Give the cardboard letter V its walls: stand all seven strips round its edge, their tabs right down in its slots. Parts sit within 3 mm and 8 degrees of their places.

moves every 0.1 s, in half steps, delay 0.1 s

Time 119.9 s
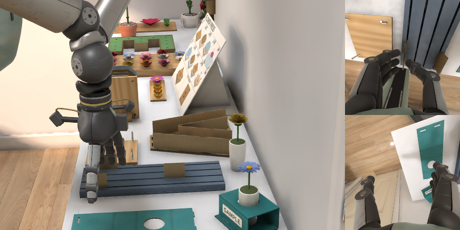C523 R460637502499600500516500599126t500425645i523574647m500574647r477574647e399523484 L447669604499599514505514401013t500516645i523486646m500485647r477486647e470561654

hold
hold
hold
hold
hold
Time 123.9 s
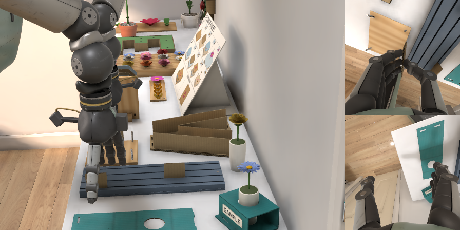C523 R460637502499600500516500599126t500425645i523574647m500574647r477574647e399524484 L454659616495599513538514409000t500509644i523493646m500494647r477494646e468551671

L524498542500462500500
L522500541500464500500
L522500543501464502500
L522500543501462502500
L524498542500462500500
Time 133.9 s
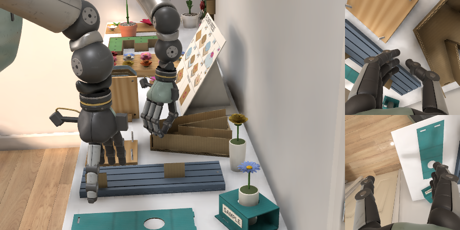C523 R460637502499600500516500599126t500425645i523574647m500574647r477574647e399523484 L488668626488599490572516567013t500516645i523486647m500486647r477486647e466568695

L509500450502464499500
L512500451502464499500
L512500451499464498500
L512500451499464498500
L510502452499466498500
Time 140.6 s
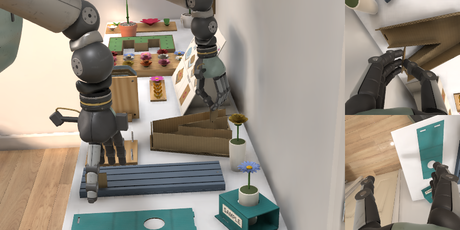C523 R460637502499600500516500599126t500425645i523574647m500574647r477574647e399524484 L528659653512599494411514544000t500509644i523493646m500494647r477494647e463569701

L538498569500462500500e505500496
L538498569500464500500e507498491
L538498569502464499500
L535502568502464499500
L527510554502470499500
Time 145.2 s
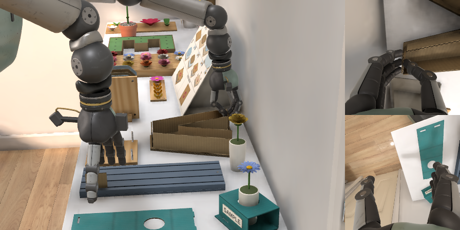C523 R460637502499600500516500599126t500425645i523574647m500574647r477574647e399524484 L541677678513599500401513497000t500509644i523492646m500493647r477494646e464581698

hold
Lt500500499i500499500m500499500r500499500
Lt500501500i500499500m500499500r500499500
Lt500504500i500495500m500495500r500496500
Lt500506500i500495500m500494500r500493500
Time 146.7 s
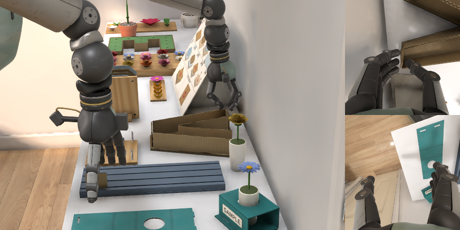C523 R460637503499600500516500599126t500425645i523574647m500574647r477574647e399523484 L536668674513599499401513503013t500516645i523486646m500485647r477486647e462575703

L429498430497532503500
L424498424497534503500
L422500424495534504500
L424498424495536504500
L423500422495536504500
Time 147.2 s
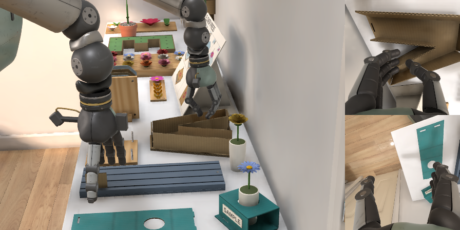C523 R460637502499600500516500599126t500425645i523574647m500574647r477574647e399523484 L519668655509599493405511531013t500516645i523486646m500485647r477486647e460575708

L424502424495534504500
L425502425495534504500e510500483
L424500424495536504500
L423498422495536504500
L423498422495536504500
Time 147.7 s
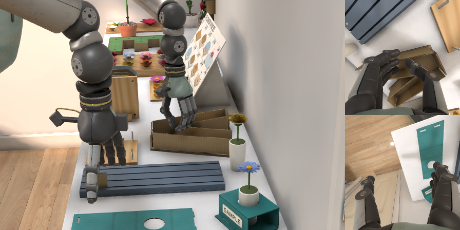C523 R460637502499600500516500599126t500425645i523574647m500574647r477574647e399524484 L496668632502599487423510562013t500516645i523486646m500485647r477486647e462576704

L424502424495534504500
L427502425495534504500
L427500425497534503500e520504446
L427498425497534503500e519502442
L424498424495536504500e517506438
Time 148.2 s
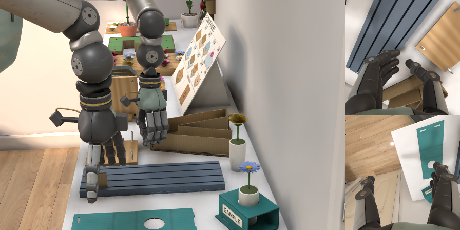C523 R460637502499600500516500599126t500425645i523574647m500574647r477574647e399524484 L476669610494599485447510584013t500516645i523486646m500485647r477486647e467578691

L424500424494536502500e516508435
L424502424494536502500
L427500425495534504500
L428500426495532504500
L432500433497530503500
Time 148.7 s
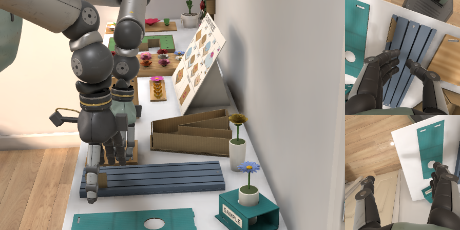C523 R460637502499600500516500599126t500425645i523574647m500574647r477574647e399524484 L455669589486598484476512596013t500516645i523486646m500485647r477486647e470580671

L443500444496526502500
L458498457496520502500
L475498476498512501500
L488500492
hold
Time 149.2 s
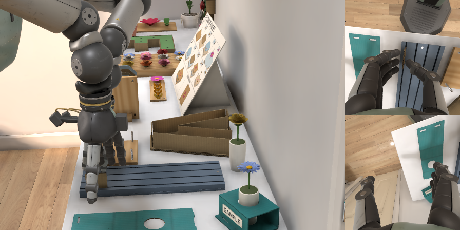C523 R460637502499600500516500599126t500425645i523574647m500574647r477574647e399524484 L445669579482597485492513599013t500516645i523486646m500485647r477486647e470582660

hold
L499498503
hold
hold
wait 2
L500498504e501492502
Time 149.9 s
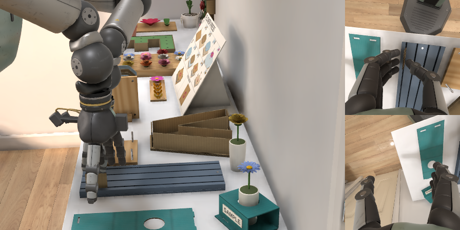C523 R460637502499600500516500599126t500425645i523574647m500574647r477574647e399524484 L445669579482597485492514599013t500516645i523486646m500485647r477486647e470582660

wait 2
L499500503
hold
L499500503
L501512502
L501526502498500501500
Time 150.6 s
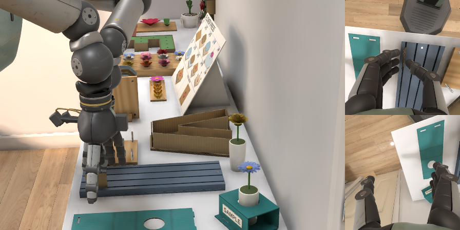C523 R460637502499600500516500599126t500425645i523574647m500574647r477574647e399523484 L446670579482597485492514599013t500516645i523486646m500485647r477486647e470582660

L498530501
L499526503
L498514501
hold
hold
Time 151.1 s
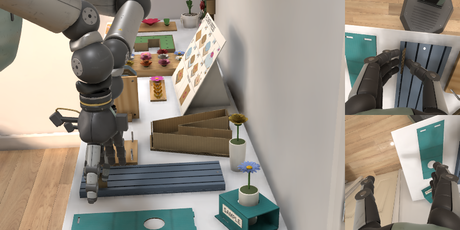C523 R460637502499600500516500599126t500425645i523574647m500574647r477574647e399523484 L446676579482597484492514599013t500516645i523486646m500485647r477486647e469585660

L499498503
Lt500499500i500501500m500503499r500502500
Lt500496500i500505500m500506499r500505500
Lr500505500
Lt500496500i500505500m500505500r500506500
Lt500496500i500505500m500504500r500506500
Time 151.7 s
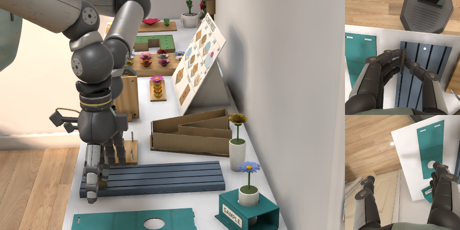C523 R460637502499600500516500599126t500425645i523574647m500574647r477574647e399523484 L446676579482597484492514599005t500513645i523490647m500490646r477490647e469585660

Lt500496500i500505500m500504500r500505500
Lt500499500i500501500m500501500r500501499
Lt500493496i500503498m500503498r500504497
Lt500485492i500507496m500507496r500508496
Lt500479489i500510495m500511495r500511495
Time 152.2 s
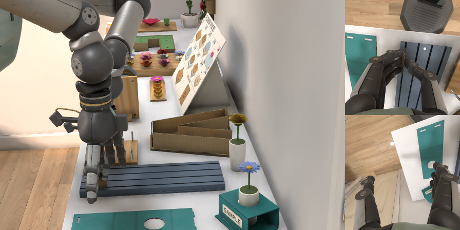C523 R460637502499600500516500599126t500425645i523574647m500574647r477574647e399523484 L446676579482597484492514599000t500511644i523493646m500493646r477493646e469585660

L499496503r500511495
L499484503t500481490r500511495
L499468503
L498452501
L499442503e506450499
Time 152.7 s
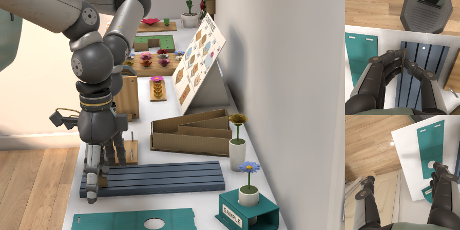C523 R460637502499600500516500599126t500425645i523574647m500574647r477574647e399523484 L446672579482597484492514599000t500509644i523493646m500493646r477494646e470582661

L497440508e505436507
L497446514e503446512
L497466523
L496486528
L498496520
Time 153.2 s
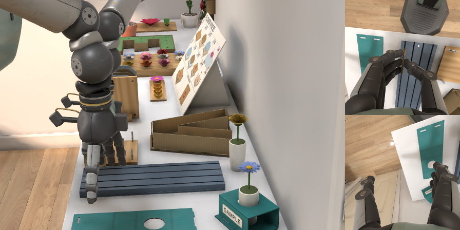C523 R460637502499600500516500599126t500425645i523574647m500574647r477574647e399523484 L445659582482597484492514599000t500509644i523493646m500493646r477494646e471571665

L498498510
hold
hold
L514498512500494500500
L530500524500484500500
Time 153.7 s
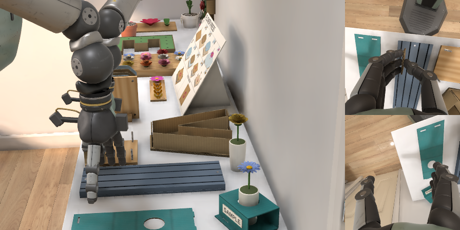C523 R460637502499600500516500599126t500425645i523574647m500574647r477574647e399523484 L446659584482597484491514599000t500509644i523493646m500493646r477494646e471571667

L548500536500476500500
L561498546500470500500
L569498549500466500500
L571500550500464500500
L573500554499462498500
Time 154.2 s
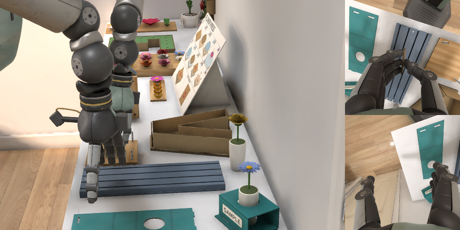C523 R460637502499600500516500599126t500425645i523574647m500574647r477574647e399523484 L460659594485597481469514594000t500509644i523493646m500493646r477494646e470572679

L573498554501462497500
L575498553502462499500e488492542
L572498552500462500500
L575498553500462500500
L572500552500464500500
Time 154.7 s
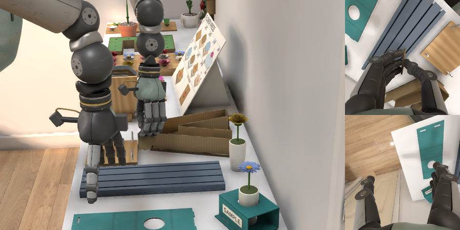C523 R460637502499600500516500599126t500425645i523574647m500574647r477574647e399524484 L483659609494597477435514575000t500509644i523493646m500494646r477494646e466571695

L575500553500462500500
L572498552500462500500
L571498550501464497500
L573498549501462497500
L577498548500462500500e502496499
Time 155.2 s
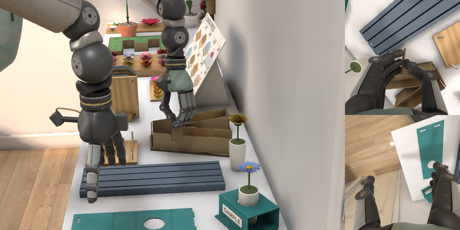C523 R460637502499600500516500599126t500425645i523574647m500574647r477574647e399524484 L504659623502597476413514548000t500509644i523493646m500494646r477494646e463572701

L579498543500462500500
L589498536502462499500
L595500529502464499500
L600498521499464498500
L600500516501464497500
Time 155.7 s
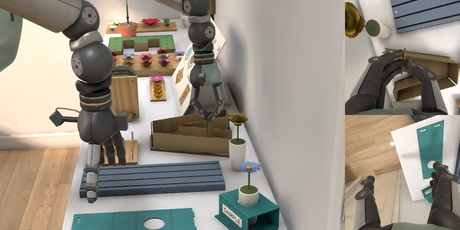C523 R460637502499600500516500599126t500425645i523574647m500574647r477574647e399524484 L528659633509597479402513514000t500509644i523493646m500494646r477494646e467573693

L581510511502470499500
L560524509502478499500
L533544506501488497500
L510556504
L499554503
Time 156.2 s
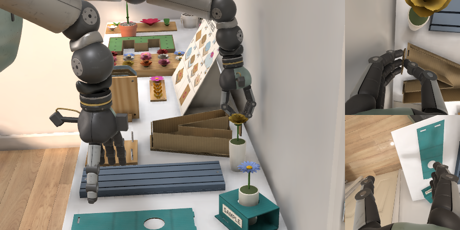C523 R460637502499600500516500599126t500425645i523574647m500574647r477574647e399524484 L546667635513597482401512494000t500509644i523493646m500494646r477494646e470579677

L498542501499500498500
L496524502
hold
hold
hold
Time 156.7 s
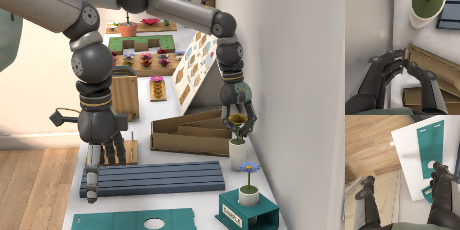C523 R460637502499600500516500599126t500425645i523574647m500574647r477574647e399524484 L546675635514597482401513494000t500509644i523493646m500494646r477494646e469582676

hold
hold
hold
L494498501e505494491
hold
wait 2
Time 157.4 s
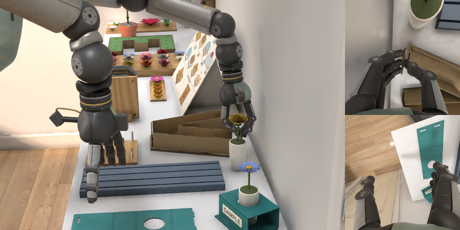C523 R460637502499600500516500599126t500425645i523574647m500574647r477574647e399523484 L546675635514597482401513494000t500509644i523493646m500494646r477494646e470581676

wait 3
L492498501
L486498502
L483500501
L485500500
L487502501
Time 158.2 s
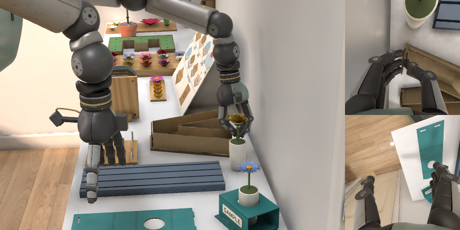C523 R460637502499600500516500599126t500425645i523574647m500574647r477574647e399523484 L543675635514597482401513494000t500509644i523493646m500494646r477494646e469581680

L490504502
L494504501
L496504500
L496506502
L496508502
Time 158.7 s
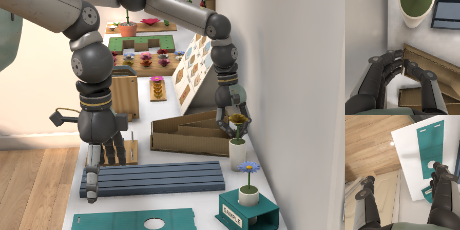C523 R460637502499600500516500599126t500425645i523574647m500574647r477574647e399523484 L542676635514597482401513494000t500509644i523493646m500494646r477494646e469582681

L498508501
L498508501
hold
L496502502
hold
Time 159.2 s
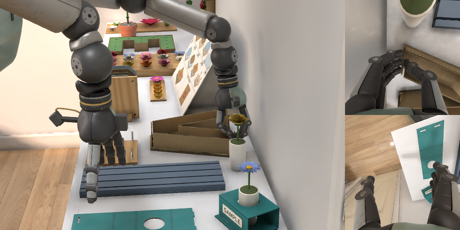C523 R460637502499600500516500599126t500425645i523574647m500574647r477574647e399523484 L542678635514597481401513494000t500509644i523493646m500494646r477494646e469583680

hold
Lt500484492i500508496m500509496r500509496
Lt500493497i500504498m500504498r500504498
Lt500501500i500500501m500499500r500499500
Li500499500
Lt500501500m500499500
Lt500501500i500499500r500499500
Lt500502500i500498500m500498500r500498500
Lt500507500i500493500m500493500r500492500
